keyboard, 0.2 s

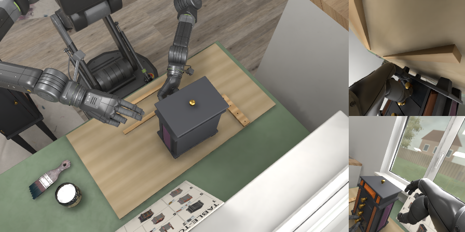R -117 799 389, 61 79 2, 71 -53 -47, 60, tips 15 9 125, 24 84 125, 7 84 126, -10 40 66, -22 39 59. L 21 1038 505, 35 -2 -94, 76 -58 30, 12, tips 15 -33 124, 24 -59 125, 6 -60 125, -10 -40 65, -21 -39 58. Base. Camera 1887, 1 90 43, 100 -1 0

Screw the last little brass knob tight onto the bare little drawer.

L> a1 i1 l1 x12 thumb 0 -2 -1 index 0 3 -1 middle 0 2 -1 ring 0 -1 -2 little 1 0 0
